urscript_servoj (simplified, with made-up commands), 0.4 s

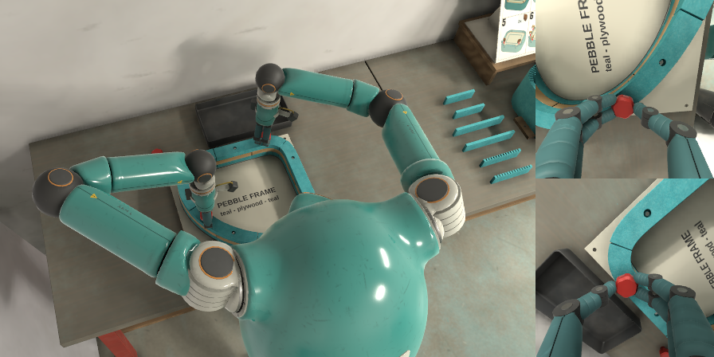R joints 80 31 -58 84 -106 97 101, 500 -46 99, 0 1 -100, -80 60 0, 22, tips 0 -19 145, 12 20 146, -12 20 146. L joints 98 71 -95 138 -96 69 -101, 309 184 101, 1 0 -100, -99 15 -1, 22, tips 0 19 145, 12 -19 146, -12 -20 146. Torso joints 474. Base. Camera -313 289 1325, 47 -20 -86, -33 -94 4
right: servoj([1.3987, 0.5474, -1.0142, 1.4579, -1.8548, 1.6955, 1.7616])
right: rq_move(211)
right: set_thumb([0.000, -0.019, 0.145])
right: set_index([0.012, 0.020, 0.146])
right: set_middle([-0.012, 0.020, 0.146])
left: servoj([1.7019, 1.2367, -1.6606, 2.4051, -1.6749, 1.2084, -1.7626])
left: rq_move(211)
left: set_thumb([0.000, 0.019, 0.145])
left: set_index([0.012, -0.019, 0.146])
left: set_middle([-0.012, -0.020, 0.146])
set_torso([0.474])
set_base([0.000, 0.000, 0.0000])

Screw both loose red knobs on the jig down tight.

right: servoj([1.3518, 0.5157, -0.9424, 1.4588, -1.9184, 1.7569, 2.6627])
right: rq_move(241)
right: set_thumb([0.000, 0.001, 0.136])
right: set_index([0.012, 0.005, 0.140])
right: set_middle([-0.012, 0.005, 0.140])
left: servoj([1.7155, 1.2396, -1.6845, 2.3982, -1.6681, 1.1921, -2.7007])
left: rq_move(241)
left: set_thumb([0.000, 0.000, 0.137])
left: set_index([0.012, -0.003, 0.141])
left: set_middle([-0.012, -0.004, 0.141])
set_base([0.000, 0.000, 0.0001])
